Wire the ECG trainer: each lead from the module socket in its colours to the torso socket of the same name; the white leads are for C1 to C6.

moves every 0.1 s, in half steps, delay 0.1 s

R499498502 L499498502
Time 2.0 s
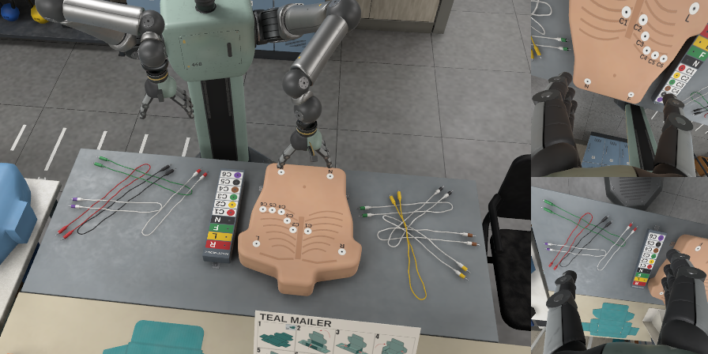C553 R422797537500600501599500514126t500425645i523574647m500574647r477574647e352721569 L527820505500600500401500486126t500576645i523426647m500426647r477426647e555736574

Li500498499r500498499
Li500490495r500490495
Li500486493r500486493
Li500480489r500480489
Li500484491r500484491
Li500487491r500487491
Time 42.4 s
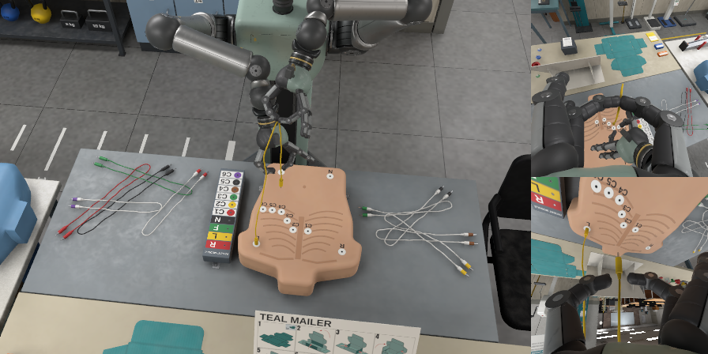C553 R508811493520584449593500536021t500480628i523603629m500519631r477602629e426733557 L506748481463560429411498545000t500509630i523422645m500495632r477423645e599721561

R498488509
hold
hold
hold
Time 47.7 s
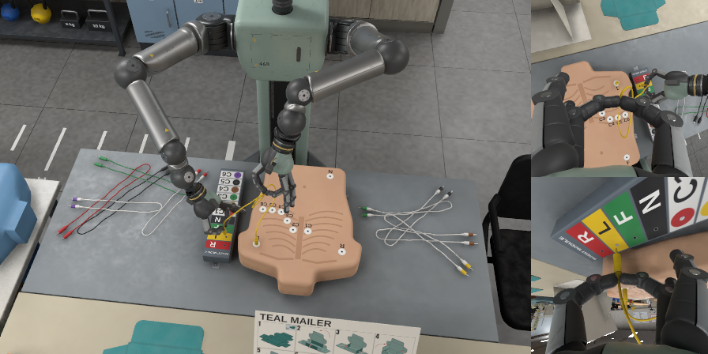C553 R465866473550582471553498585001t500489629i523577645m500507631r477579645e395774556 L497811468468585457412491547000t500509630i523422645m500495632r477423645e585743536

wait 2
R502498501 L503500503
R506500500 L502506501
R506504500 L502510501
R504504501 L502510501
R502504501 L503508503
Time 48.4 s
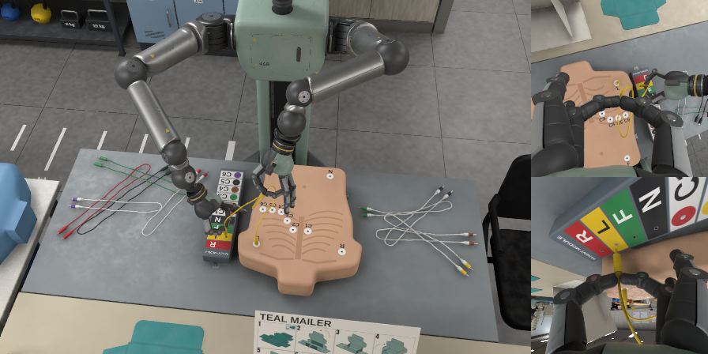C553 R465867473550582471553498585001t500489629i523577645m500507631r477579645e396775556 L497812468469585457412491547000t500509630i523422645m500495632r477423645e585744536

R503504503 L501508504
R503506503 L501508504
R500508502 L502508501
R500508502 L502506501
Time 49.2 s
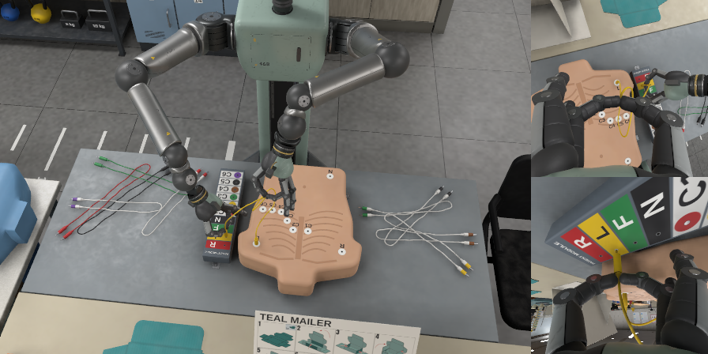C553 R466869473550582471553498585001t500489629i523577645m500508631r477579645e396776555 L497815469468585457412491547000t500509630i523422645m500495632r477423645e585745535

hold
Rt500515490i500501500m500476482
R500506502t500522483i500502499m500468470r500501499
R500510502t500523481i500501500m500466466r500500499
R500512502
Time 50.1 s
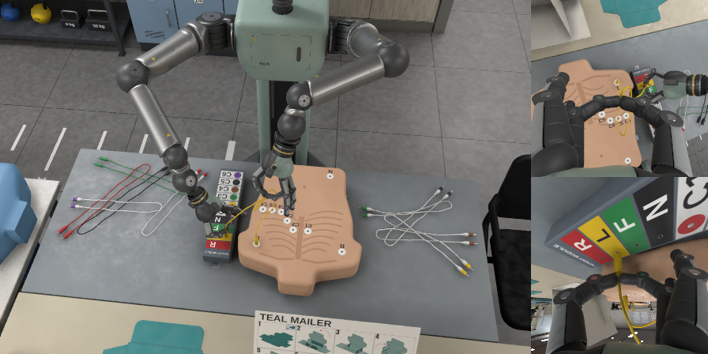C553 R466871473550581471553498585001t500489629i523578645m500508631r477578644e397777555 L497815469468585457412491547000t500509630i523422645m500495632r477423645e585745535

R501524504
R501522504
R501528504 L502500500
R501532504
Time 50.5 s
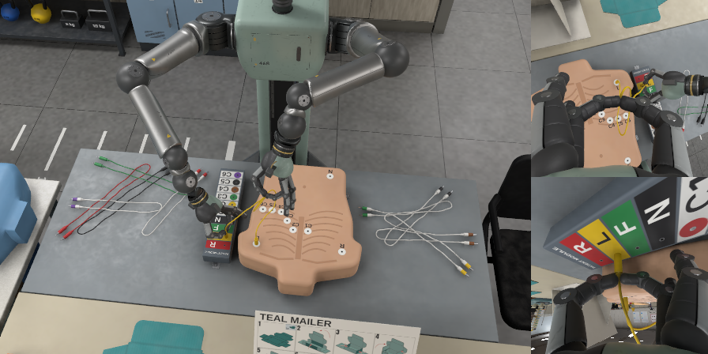C553 R466872473550581470553498585001t500489629i523578645m500508631r477578645e397778555 L497815469468585457412491547000t500509630i523422645m500495632r477423645e585745535

R501536504
R501540504
R501544506
R501502498500500500500
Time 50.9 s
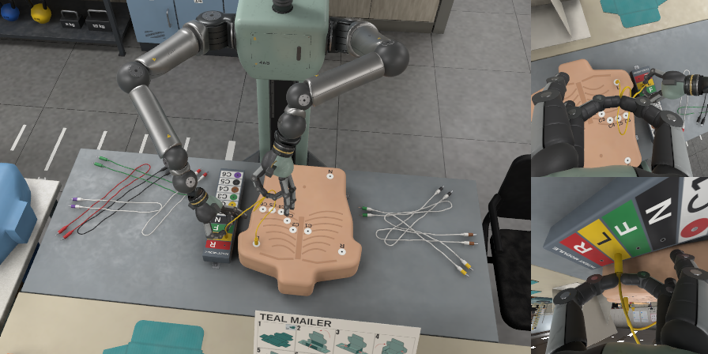C553 R466872473550581470553499585002t500490628i523578645m500509630r477578645e397779555 L497815469468585457412491547000t500509630i523422645m500495632r477423645e585746535

hold
R503502497
hold
hold
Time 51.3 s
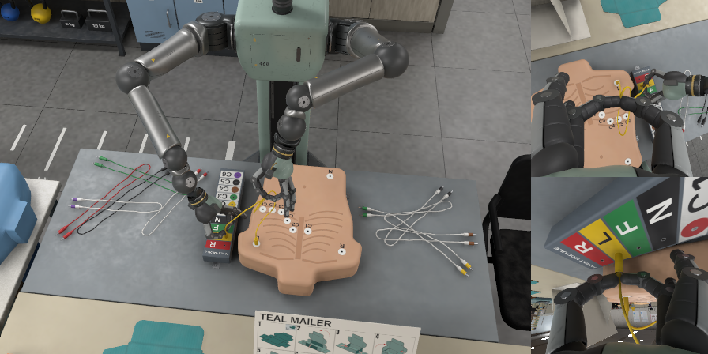C553 R465872473550581470553499585001t500490629i523578645m500509631r477578645e396778555 L497815468468585457412491547000t500509630i523422645m500495632r477423645e585745535

hold
R502498501
hold
hold
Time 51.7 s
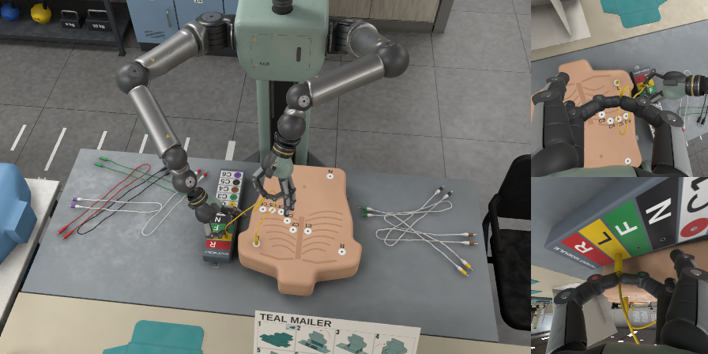C553 R465872473550581470553499585001t500490629i523578645m500508631r477578645e396778555 L497815468468585457412491547000t500509630i523422645m500495632r477423645e585745535

hold
R502498501
hold
hold
hold
R502498501
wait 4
Rt500522481i500502500m500466467r500502500
Rt500513489i500511495m500478482r500511495
Rt500500496i500515492m500497495r500515492
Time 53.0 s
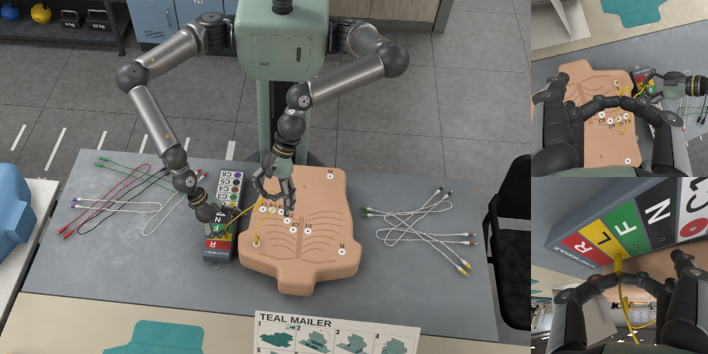C553 R465872473550581470553499585001t500489630i523581644m500508631r477581644e396778556 L497815468468585457412491547000t500509630i523422645m500495632r477423645e585745535

Rt500494499i500517489m500507499r500517489
Rt500494500i500513491m500508499r500513491
Rt500494501i500512491m500509501r500512491
Rt500497501m500504501
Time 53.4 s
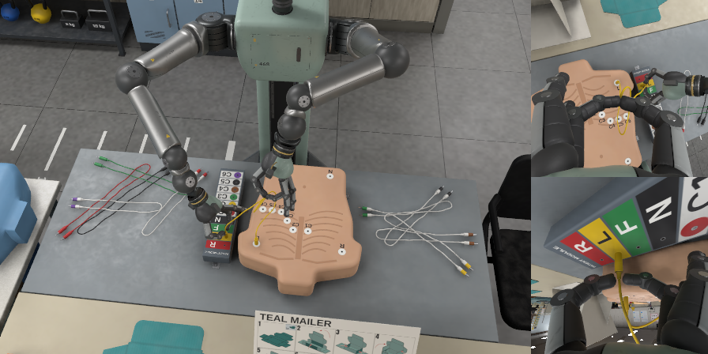C553 R466872473550581470553499585013t500484629i523600631m500515630r477600631e396778555 L497815468468585457412491547000t500509630i523422645m500495632r477423645e585745535

Rm500501500
R497492505t500498500m500501500r500501499 L501500498500502502500
R491476506t500496500m500503500 L501504487503508503500
R487456507 L502510477504514507500
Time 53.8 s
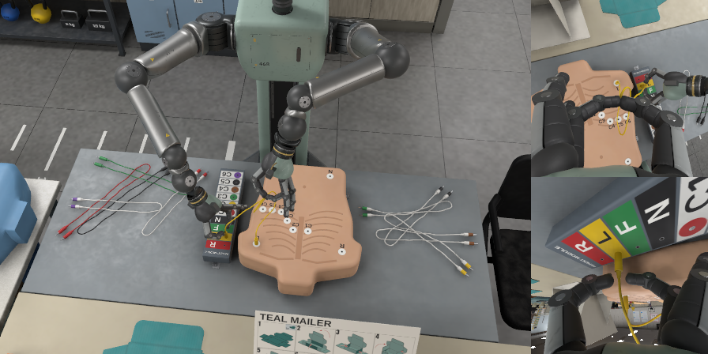C553 R464869473550581470553499585016t500482629i523603629m500516630r477602629e395777557 L497816467466585459414490550000t500509630i523422645m500495632r477423645e586746535

R486440510m500503500 L502518467507520513500
R492426508 L502534460510526514500
R502414500 L503550456511530518500
R511416493e511458501 L504560458509532520500t500493495m500512492r500499500
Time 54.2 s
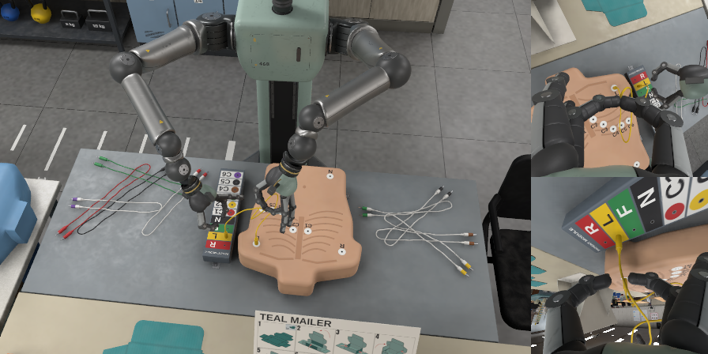C553 R462854474550581470553499585022t500480629i523603629m500519631r477603629e392770561 L497823458451583473426477564000t500509630i523423645m500495632r477423645e587756531

R518438491 L506562468509530518500t500492494m500514490
R517462494 L503556479508526515500t500493495m500511492
R509482496 L501542489505520511500r500501500
L500526498504512507500t500496499i500498499m500508496r500499499
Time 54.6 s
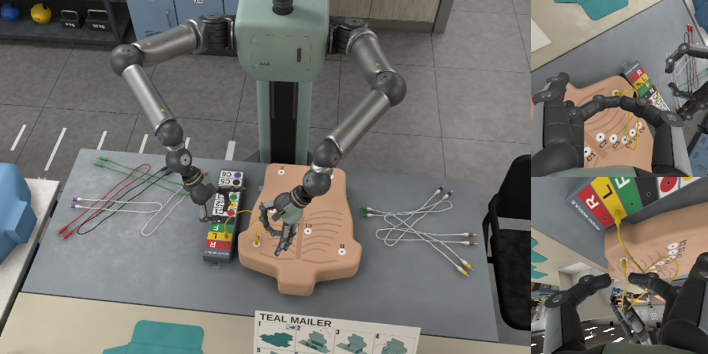C553 R465845472550581470553499585022t500480629i523603629m500519631r477603629e394765560 L497836453438577490444465575000t500509630i523423645m500495632r477423645e585767527

L503508503t500514510i500489494m500489509r500490495
L505494505t500539516i500481488m500463514r500483490
L507486504t500546513i500484490m500446513r500477485
L509484504t500542507i500487491r500483489
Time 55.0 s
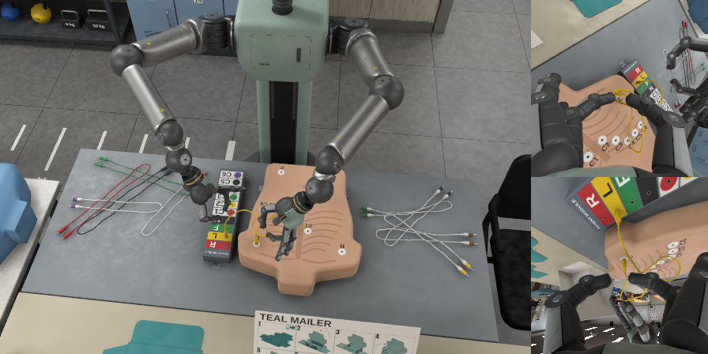C553 R465845472550581470553499585022t500480629i523603629m500519631r477603629e394765560 L497835453437577491445464576049t500534644i523408637m500467646r477408637e585768526

L509484502t500527501i500491494m500473501r500489492
L509480502i500493495
L511478503i500495496
L512478505
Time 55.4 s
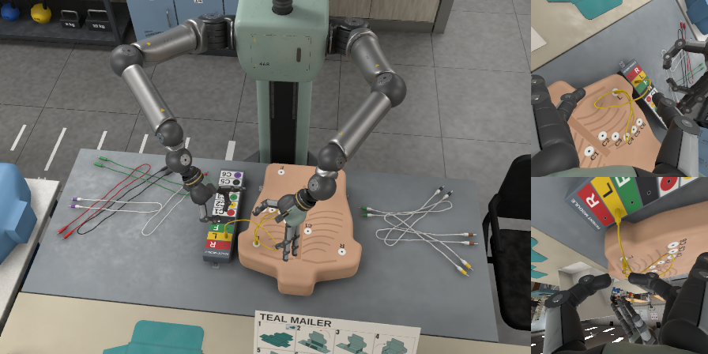C553 R465845472550581470553499585022t500480629i523603629m500519631r477603629e394765560 L499832453437577491445464576102t500561645i523398630m500441647r477397629e587766527

R501498504 L510482506
L507486504
L503492503t500501500
hold
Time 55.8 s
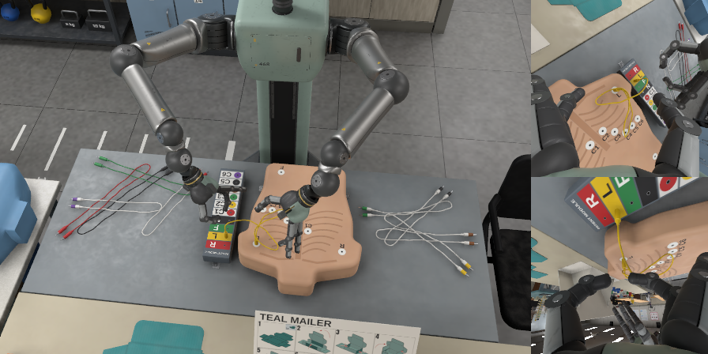C553 R465845472550581470553499585022t500480629i523603629m500519631r477603629e394765560 L501829454437577491445464576102t500560645i523398630m500441647r477397629e588764528

hold
hold
R504480499508506508500t500502500m500499500 L503494503t500496500m500502500
R502464500518512516500t500504499i500499501m500496498r500498501 L505490505502496501500t500493500m500506500
R493460504524518523500t500501500i500499500m500499500r500500499 L511480510507490502500t500489500m500509500
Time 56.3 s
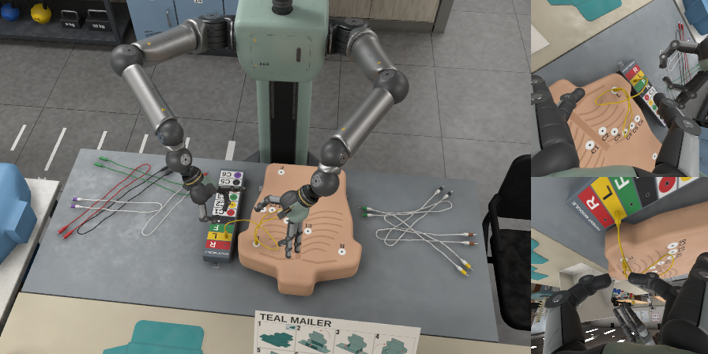C553 R465842472544586474556496582020t500481629i523603629m500518630r477602630e398761558 L500828454437577491444464575098t500559645i523399630m500442647r477397629e588764528

R476470510526524529500t500502499m500498499r500499500 L513470517509486502500t500490500m500511500
R455480517527534534500t500499501i500501499m500500501r500502499 L514458523513482503500t500492500m500511499
R434492527526544537500i500502498r500500501 L515454527517476504500t500495500m500511495
R419506532521550534500i500502498r500501500e536476489 L513456528519472503500t500495500m500511490
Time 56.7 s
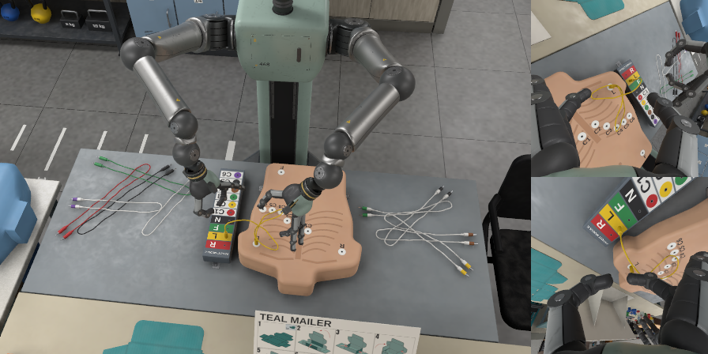C553 R457838474521596483572496569017t500482629i523599632m500517630r477603629e409751554 L503822457437577490437457565078t500550645i523399630m500454646r477397629e594761531

R408518535515556529500i500504497e517488496 L511460528521470503500t500494497m500511487
R404530536508560523500 L509466529521472503500t500492494m500511488
R402538539502562516500 L507472529521472503500t500492491m500510493
R406544538498564509500i500501499 L504482526519474503500t500491488m500510496
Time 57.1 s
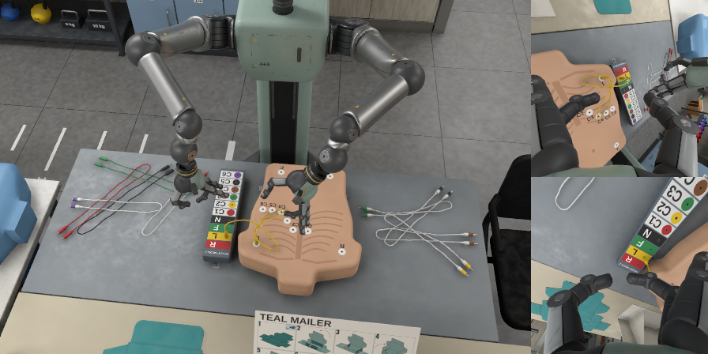C553 R437843482496599489595507532018t500481629i523602630m500517631r477603629e406752556 L506814463437577488426447542057t500543642i523399630m500468633r477397629e600759533

R414546536497564503500 L500488525517476504500t500490488m500509499
R418550535495564495500 L501494522517478502500t500491492m500506500
R425552531494560491500e448538530 L500496518515482502500t500493496m500505500
R434554527493556487500e454536530 L499498515511484501500t500494499m500504500
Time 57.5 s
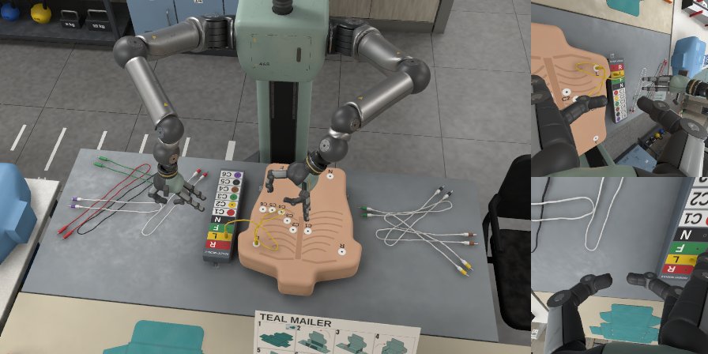C553 R417854489492599490598507484018t500481629i523602629m500517631r477603629e394760562 L506812467438577487422441520036t500531629i523399630m500478631r477397629e603760534

R448550523494550485500e458540529 L501500512508488500500t500495500
R464544519495538487500 L502500508504494501500t500494501
R478534512496528491500 L501498504502498501500t500498501
R491518506499514494500 L501500504t500496499i500500499m500505497r500501501
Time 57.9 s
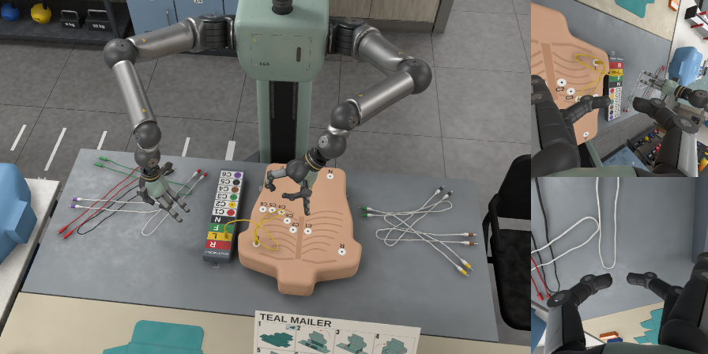C553 R406865493498599488586496450018t500481629i523602629m500517631r477603629e386767568 L506812469438577486421439511026t500525629i523399630m500481631r477397629e604761534

R499504502500504498500e498514499 Lt500499500i500499499m500500499r500501500
R502498501 Lt500496500m500499500
Lt500496499i500498498m500504499
Lt500499500i500497497m500499501r500497498
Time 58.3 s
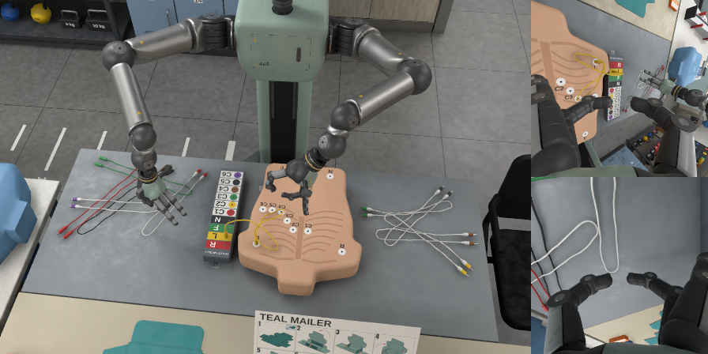C553 R406866493499599488585495448018t500481629i523602629m500517631r477603629e385769569 L506812469438577486421439511023t500523629i523400632m500482630r477401632e604761534

Lt500499500i500497497m500499501r500498498
R502510501 Lr500496496
R505530503 Lt500499500i500497497
R505550505
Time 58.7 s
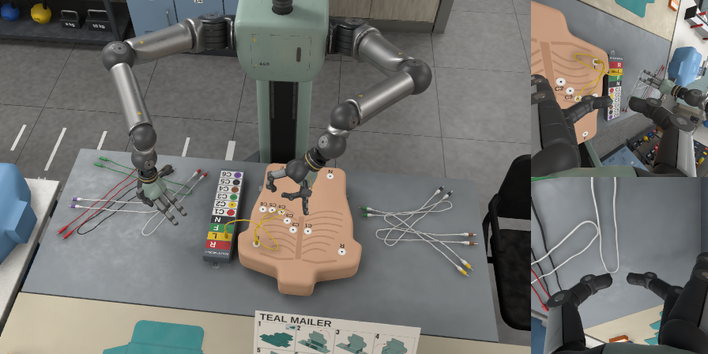C553 R406868493499599488585495448018t500481629i523602629m500517631r477603629e385770568 L506812469438577486421439511022t500522629i523401632m500482630r477399631e604761534

R507564504
R505568505e504546484 Li500497498
R503562503e501546489
R503548503e505532488 Li500496496
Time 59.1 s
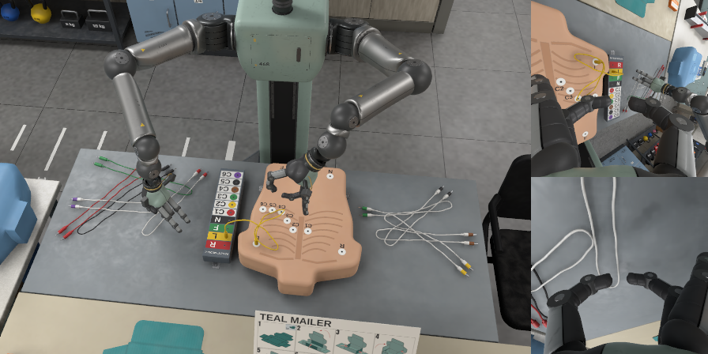C553 R407883494499599488585495448018t500481629i523602629m500517631r477603629e386779566 L506812469438577486421439511022t500521629i523400632m500481631r477398629e604761534

R502532501 Li500498498
R503518503
R501510504
R500504502t500504500m500497500
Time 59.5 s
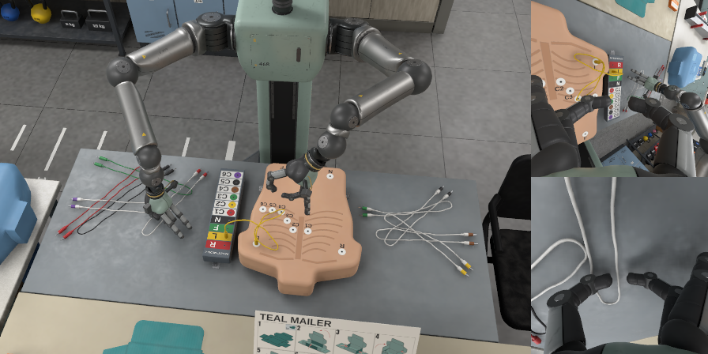C553 R407890494499599488585495448018t500481629i523602629m500517631r477603629e386782565 L506812469438577486421439511022t500521629i523398629m500481631r477398629e604761534

Rt500505500m500495500
hold
Rt500504500m500495500
Rt500504500m500495500
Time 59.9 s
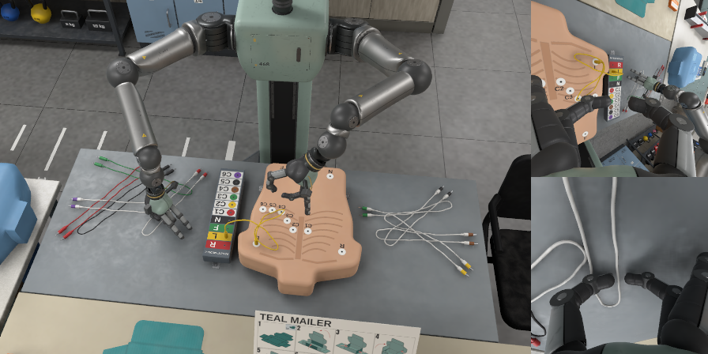C553 R407890494499599488585495448010t500485629i523602629m500513631r477603629e386782565 L506812469438577486421439511022t500521629i523398629m500481631r477398629e604761534

Rm500495500
Rt500504499m500495500
Rt500504499m500495500
Rt500504500m500496500
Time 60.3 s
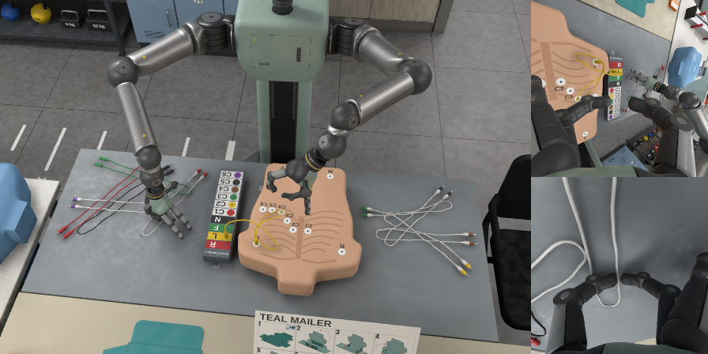C553 R407890494499599488585495448000t500489629i523602629m500507631r477603629e386782565 L506812469438577486421439511022t500521629i523398629m500481631r477398629e604761534

Rt500504500m500497500
Rt500504500m500497500
Rt500505499m500494499
Rt500505499m500494499
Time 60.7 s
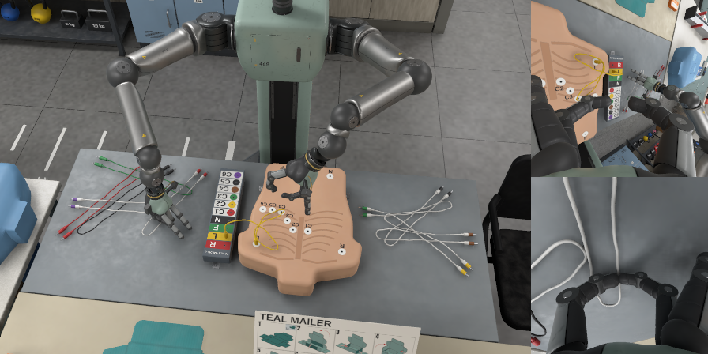C553 R407890494499599488585495448000t500492630i523602629m500506632r477603629e386782565 L506812469438577486421439511022t500521629i523398629m500481631r477398629e604761534

Rt500503498m500494497
Rt500508494i500496504m500487491r500497503
Rt500510493i500494505m500483488r500495504
Rt500506494i500496503m500490491r500497503
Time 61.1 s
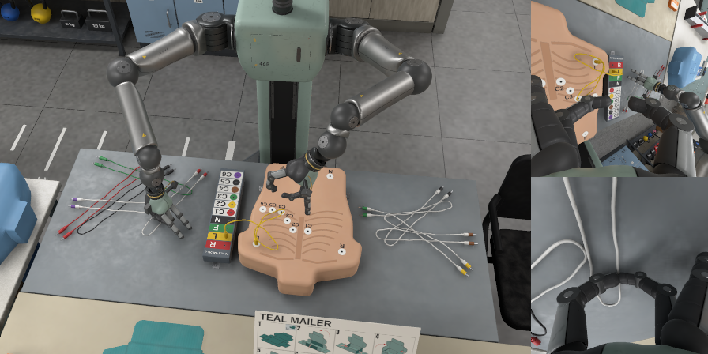C553 R407890494499599488585495448000t500492630i523600632m500505632r477601631e386782565 L506812469438577486421439511022t500521629i523398629m500481631r477398629e604761534

Rt500497497i500501499m500501496r500501499
Rt500491499i500505496m500509498r500504497
Rt500490500i500505496m500511499
hold
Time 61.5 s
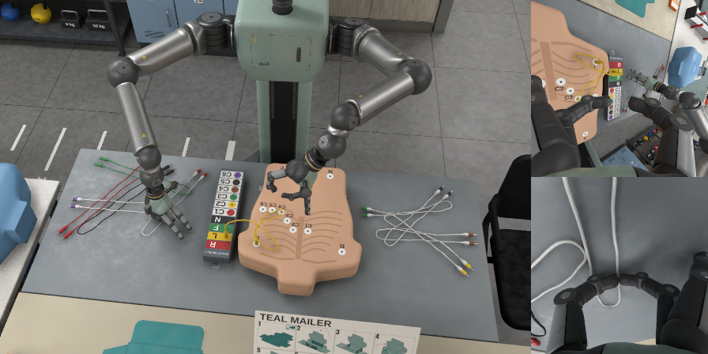C553 R407890494499599488585495448007t500486629i523602630m500511630r477602630e386782565 L506812469438577486421439511022t500521629i523398629m500481631r477398629e604761534

Rm500505501
Rt500499500
R500500502
R500504502r500502498
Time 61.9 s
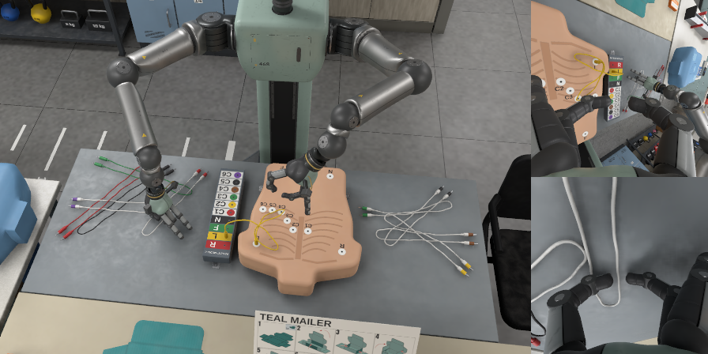C553 R407890494499599488585495448016t500482629i523603629m500516631r477601630e386782565 L506812469438577486421439511022t500521629i523398629m500481631r477398629e604761534

R500506502
R502504501
R502504501t500499501
Rt500501501m500498500
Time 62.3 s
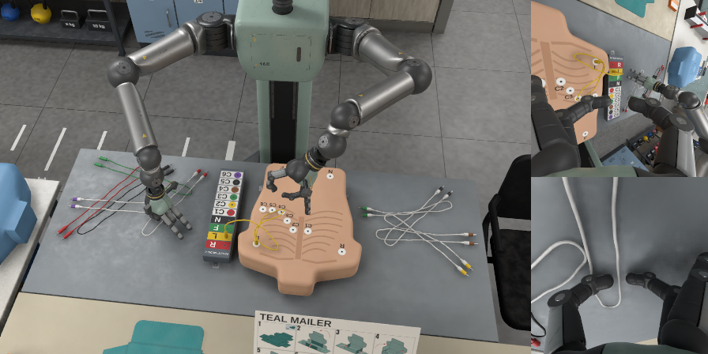C553 R407891494498599488585495448015t500483628i523603629m500516631r477601631e386782565 L506812469438577486421439511022t500521629i523398629m500481631r477398629e604761534

Rt500504501m500495500r500502498
hold
Rm500495500
Rt500503501m500495500r500502498
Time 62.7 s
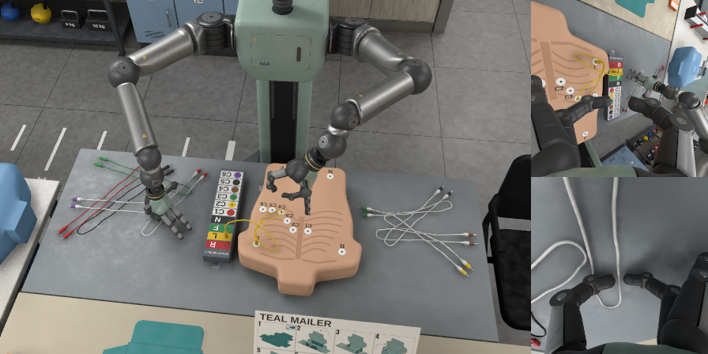C553 R407891494498599488585495448008t500486628i523603629m500511630r477601631e387782564 L506812469438577486421439511022t500521629i523398629m500481631r477398629e604761534

Rt500503501m500495500
Rm500495500
Rt500503501m500495500
Rt500503501m500495500
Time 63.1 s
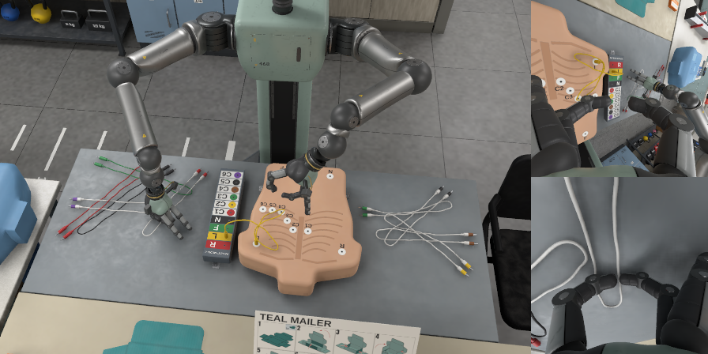C553 R407891494498599488585495448000t500488628i523603629m500506630r477600631e387782564 L506812469438577486421439511022t500521629i523398629m500481631r477398629e604761534

Rt500504501m500495501
Rm500495500
Rt500501499m500497498
Rt500507496i500497502m500489493r500499500
Rt500511493i500494505m500483487r500497503
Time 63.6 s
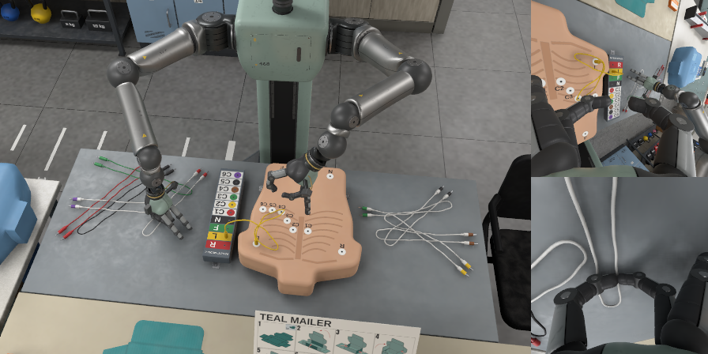C553 R407891494499599488585495448000t500489629i523602630m500504631r477600632e387782564 L506812469438577486421439511022t500521629i523398629m500481631r477398629e604761534

Rt500513492i500493505m500480485r500494505
Ri500494505r500494504
Ri500494505r500494504
Ri500494505r500495503
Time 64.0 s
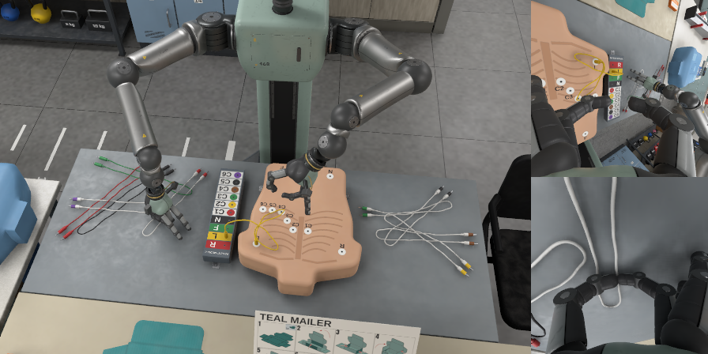C553 R407891494499599488585494448000t500489628i523597634m500504631r477592638e386782565 L506812469438577486421439511022t500521629i523398629m500481631r477398629e604761534

Ri500494505r500493504
R501502504500500502500i500494505r500493504
R501486504i500493505r500493504
R501468504i500493505r500493504
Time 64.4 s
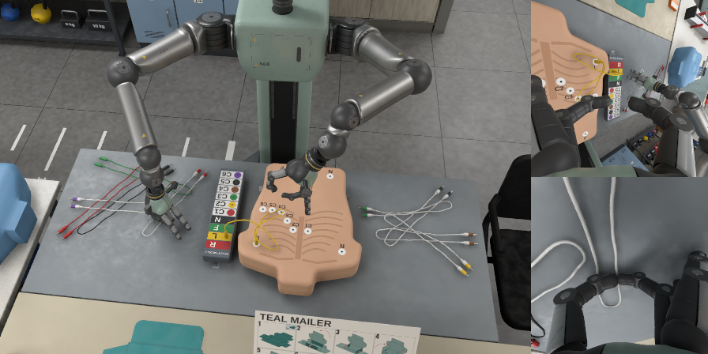C553 R407890494499599487585494448000t500490629i523594637m500504631r477586641e386782565 L506812469438577486421439511022t500521629i523398629m500481631r477398629e604761534

R505454503r500493504
R508448506i500496502
R511442510t500509494i500497502m500484489r500496502
R514436513t500506497i500496502m500489494
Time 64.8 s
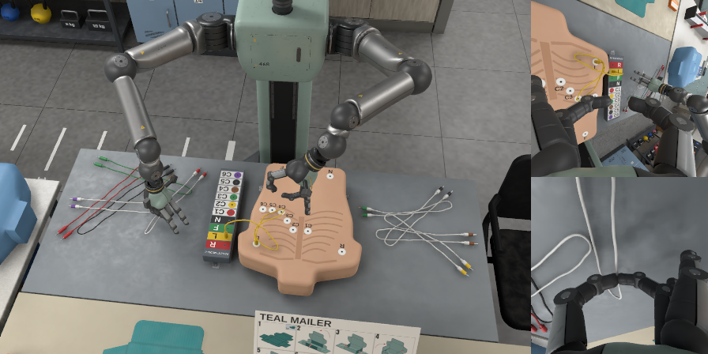C553 R408879495498599487585495448000t500490629i523587641m500504631r477580645e385777568 L506812469438577486421439511022t500521629i523398629m500481631r477398629e604761534

R519428518i500496502e495466514
R526422522500500498500i500497501m500489493r500499500e496462516
R533416525499502494500t500507496i500497502r500499500 L503498503500498500500
R534418529500502492500i500496502m500488492 L501500504502498500500
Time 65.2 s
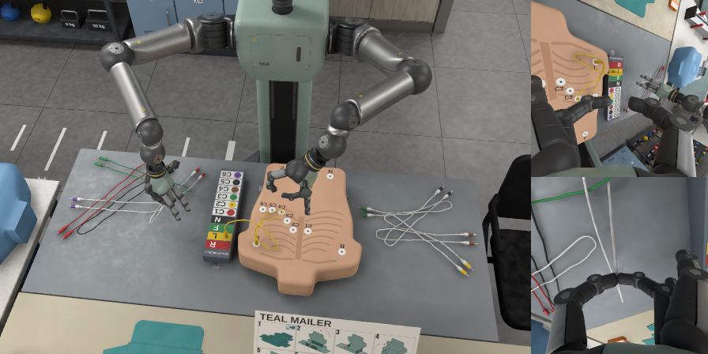C553 R413862499500599486585493448000t500489630i523584643m500503632r477578645e382770573 L506812469438578486421439510022t500521629i523398629m500481631r477398629e604760534

R537418532499502488500t500509494m500486490 L500500506504496499500
R537418532496504483500t500510494i500499500m500485489 L498502509506494499500
R535418534495506479500t500511493i500499500m500483487 L499502511508492500500
R535418534496506476500t500512492i500499500m500481485e482482546 L497502511510492500500
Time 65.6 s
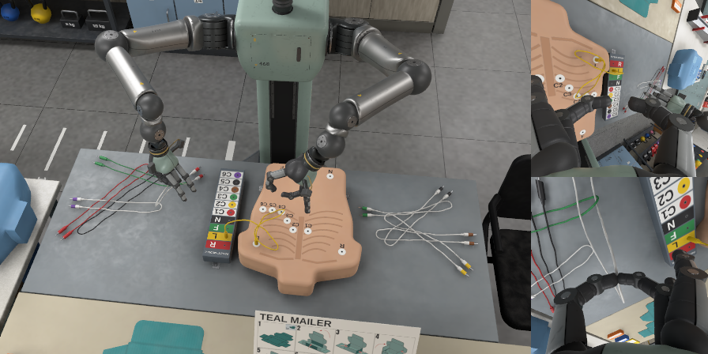C553 R421844506511598483582481446000t500490629i523581644m500504632r477578645e377767582 L505812470439578487421439505022t500521629i523398629m500481631r477398629e603761534

R534416531497506470500t500513491i500497501m500479484e484476551 L497502513512490497500
R532414527496506466500 L496504516516486496500
R522414523495506462500 L495506520518484498500
R514412515494508458500t500514491 L491506523520482497500
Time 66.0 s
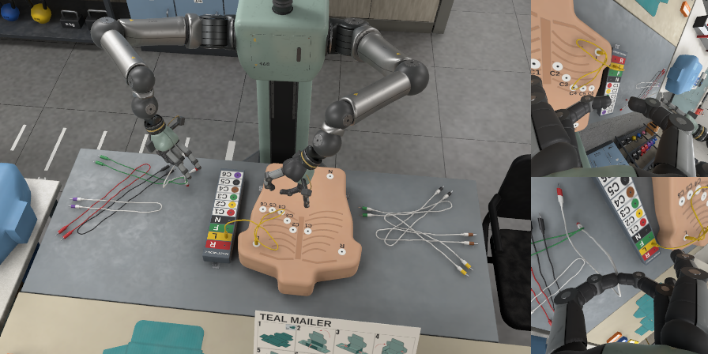C553 R428825512534592479572460443000t500490630i523578645m500503632r477578645e373765595 L504814473442581490420441490022t500521629i523398629m500481631r477398629e601761533

R506410507495508456500m500479483 L491508523521478495500
R501408504497508455500 L492510525525474494500
R500406502501510452500 L491512531528470495500
R500402502502510450500 L488512536530466495500
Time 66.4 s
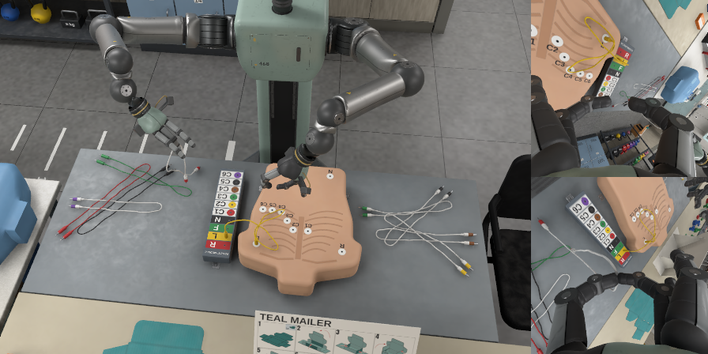C553 R428805512561575474550438440000t500490630i523578645m500503632r477578645e369770604 L501816479447584495422449464022t500521629i523398629m500481631r477398629e598761532

R500398502504510451500e497504519 L487516540532462494500
R504392501507510455500 L484520545533456494500
R518392500513510462500 L485522547535452493500
R534398498519512470500 L485524549533450494500
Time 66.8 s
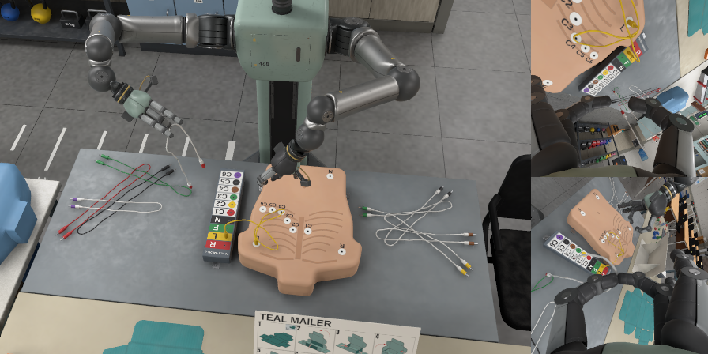C553 R430782512580553472523430432000t500490630i523578645m500504632r477578645e369771607 L498820488451587500438466430022t500521629i523398629m500481631r477398629e595764530

R556400494524514482500 L486526551532446494500
R573406494527514493500 L488526550530446497500
R585414495528514505500 L490526550525448502500
R589430494528514514500e546416443 L491524546521452503500
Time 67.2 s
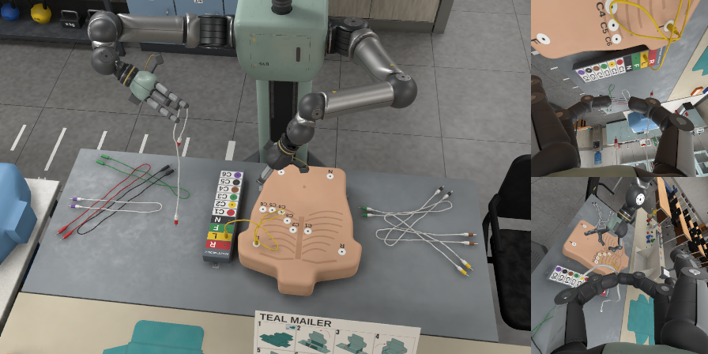C553 R444762511580554474511444418000t500490630i523578645m500504632r477578645e373761597 L494827499453588500472485405022t500521629i523398629m500481631r477398629e596771528

R589448494525514518500 L492522541518458506500
R585462495521514519500t500513492m500481485r500499500 L491520537514462507500
R579478495516512517500t500509494i500499501m500486490 L493518531510468508500
R571492495512508514500t500508495i500498501m500488491r500499501 L494514526508474506500e515516502
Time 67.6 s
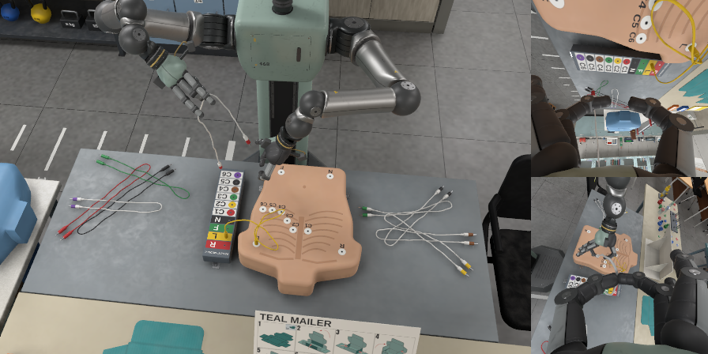C553 R462754509570568477509460409000t500490630i523578645m500504632r477577645e385744587 L492831506449586496501495400022t500521629i523398629m500481631r477398629e599778529

R557498496506504509500t500507495i500499500m500488492 L497512521506480507500
R547498499503502503500 L498508517503484505500
R535498500 L499506515503488503500
R527500500i500501500r500500499 L499504511503492503500
